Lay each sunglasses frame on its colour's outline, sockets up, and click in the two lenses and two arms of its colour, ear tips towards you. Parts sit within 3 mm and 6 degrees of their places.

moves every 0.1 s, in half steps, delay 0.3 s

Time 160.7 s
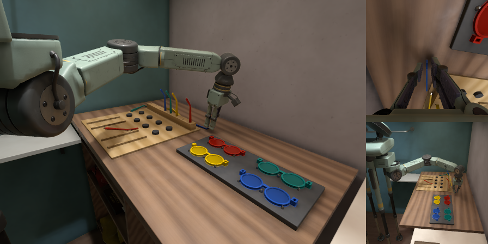C523 R533578432486598512435500424020e452513412

hold
R500500500
hold
hold
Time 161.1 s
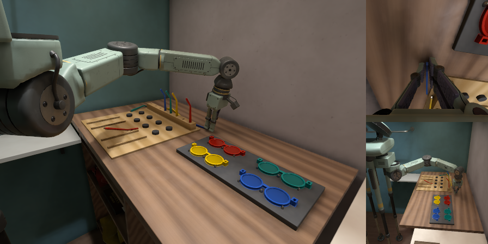C523 R533579432485598512435500424005e452513412

hold
R501496498
R501488498
R504470495501500498500
R504454495503498497500
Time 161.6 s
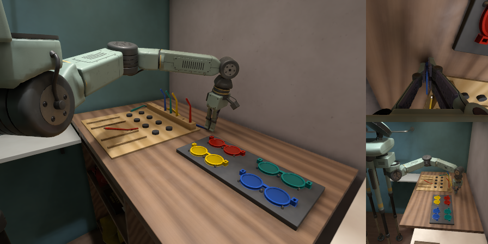C523 R533579432485598512435500424004e452513412

R500446500508490488500
R493450505512482479500
R489458509515478473500
R488468511515478473500
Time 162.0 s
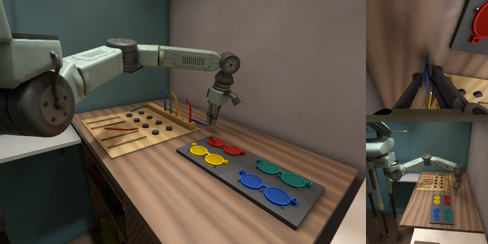C523 R533572431487598514437503423004e450508412

R485474511513478472500
R485476511512478471500
R485476511510478469500e438508499
R485478511510478469500e436512498
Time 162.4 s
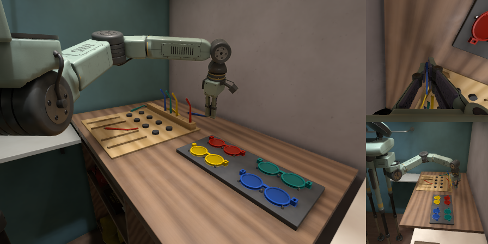C523 R531565433501597522449520416004e441505412

R482480511510478469500e434506494
R482478509509478468500e436508492
R482478509507480467500
R482478509507480467500
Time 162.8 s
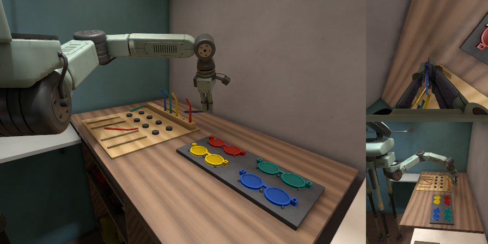C523 R528559435520592533473538411004e423506412

R481478507506480468500
R479478506504482467500
R479478506503484466500
R478478507504484464500
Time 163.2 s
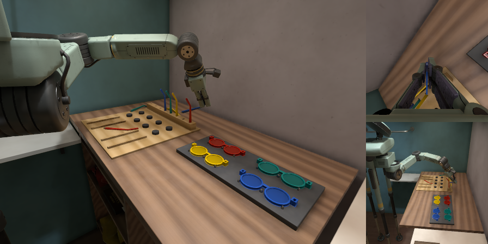C523 R524554437536583543497546411004e410509410

R479478506504484464500
R478478505501484464500
R476478503500486463500
R475478505500486463500
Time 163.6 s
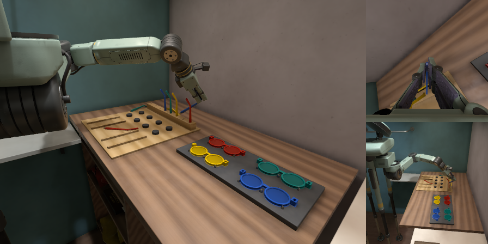C523 R519549438550571550521547414004e397517406

R473478504500486463500
R475478502499488465500
R473476501498490462500
R473478501498492462500
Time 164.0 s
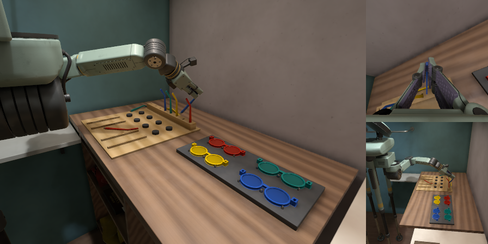C523 R514544439561556556541538417004e387530401

R472478502498492462500
R472482502498492462500
R472486499497494461500
R473494498495496462500
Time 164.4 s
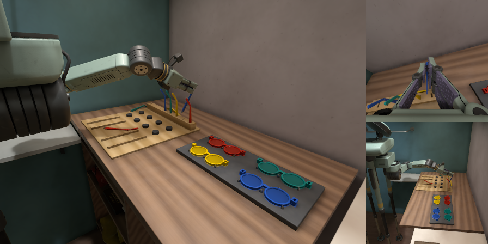C523 R508539439570538560556523420004e379547392

R477510502496498471500
R486524501497498482500e498558456
R494522500499498492500e499536473
R498516499e500518487
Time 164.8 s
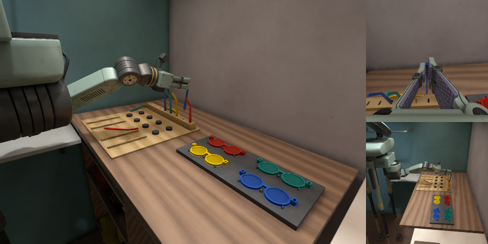C523 R503537439575522562562506422004e377562383

Re498504496
hold
hold
hold
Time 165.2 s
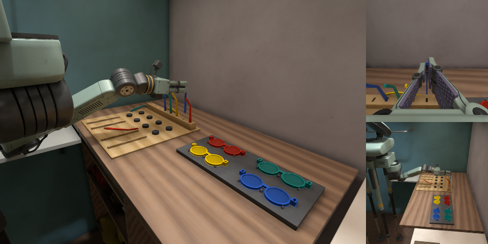C523 R501541439576516563563500423004e377571376

hold
hold
Re485476505
Re474452509
Re472444511
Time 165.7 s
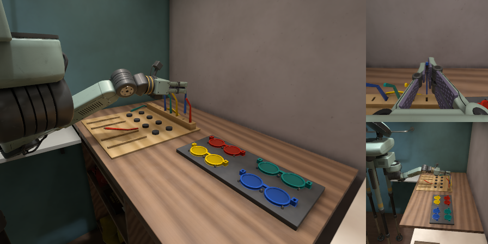C523 R501541439576516563563500423004e377571376

Re474442509
Re477444509
hold
hold
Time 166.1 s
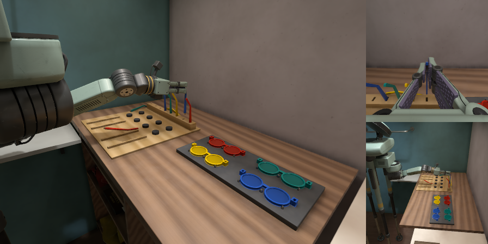C523 R501541440576516563563500423004e372560378

hold
R495508496
R491514492e496516483
R492514494500502500500e499524483
R497512500e503524490
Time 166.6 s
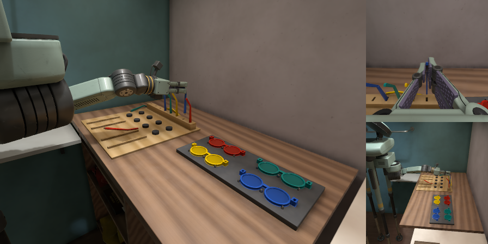C523 R501541439576516563563500423004e370556379

R500512500e506520492
R500514500
R500514500
R500516500
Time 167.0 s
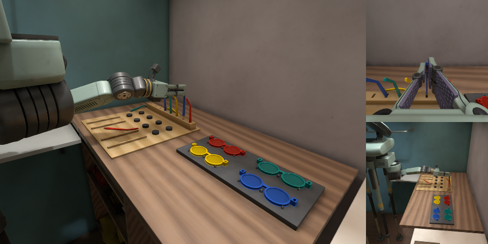C523 R500544439577516562563500422004e370562376

R500514500
R500512500e506520492
Re507516495
hold
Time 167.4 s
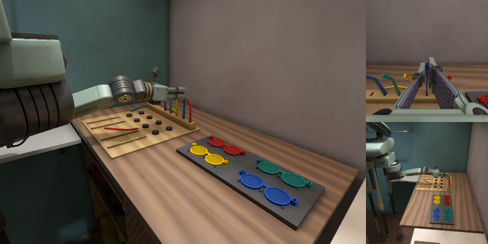C523 R500548438577516562563500422004e370564374

R502504501
hold
hold
R500508500e504512495
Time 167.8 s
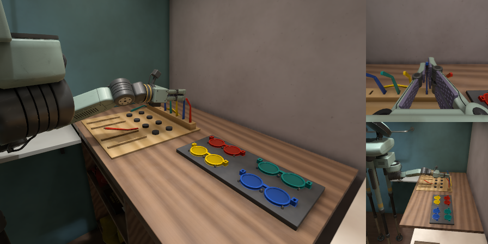C523 R500549439577516562563500422004e371566373

R500514500e509524489
R500516500e512530486
R500512500500500500514e509524489
Re508516494
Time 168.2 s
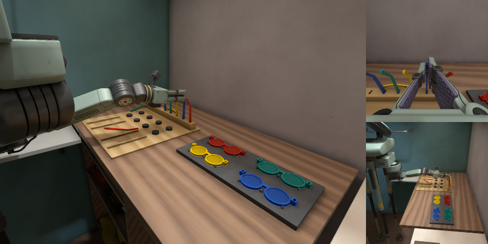C523 R500550438577516562563500422004e372569372

R500502500
hold
hold
hold
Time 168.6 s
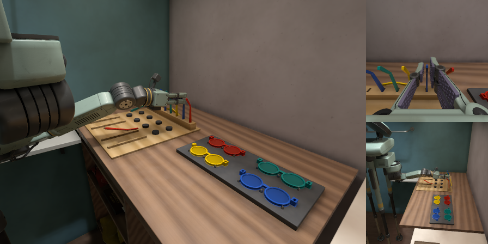C523 R500552438577516562563500422020e373573370

R500500500497500503500
R500502500495500506500
R502504501490500512500
R503506503483500520500
R503508503478500526500
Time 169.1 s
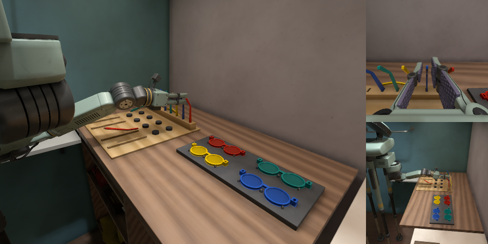C523 R500552439577518562563500422020e373571372

R502508501477500527500e500402558
R502508501478500529500e506400555
R502508501478500529500e517402551
R503508503475500529500
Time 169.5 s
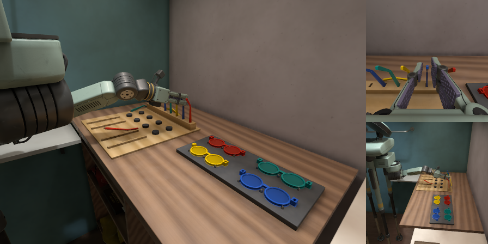C523 R500554439573537558563500422020e372555382

R503508503475500529500
R502508501475500529500
R502508501478500529500
R502508501478500529500
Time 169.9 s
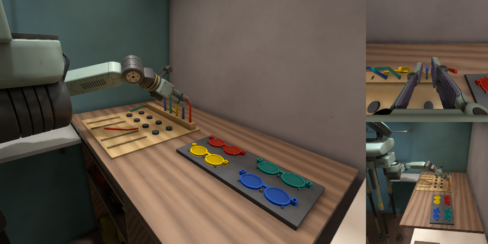C523 R501555439564557551563500422020e375540390

R502508501477500527500
R502506501475500529500
R502506501477500530500
R502508501478500529500
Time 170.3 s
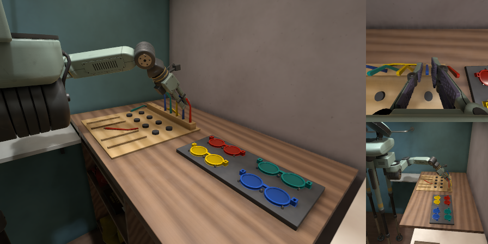C523 R501557440547579538563500422020e386523400

R502508501477500527500
R500506500477500527500
R500506500478500529500
R502506501480500527500
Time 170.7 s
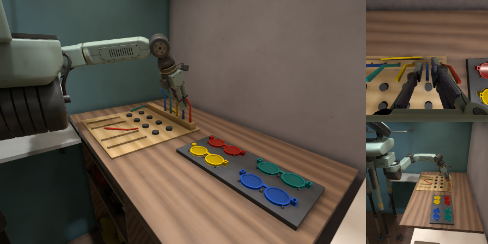C523 R501559440529593523563500422020e398514406

R502504501481500523500
R500504500486500517500
R500502500495500509500
R500500500499500504500
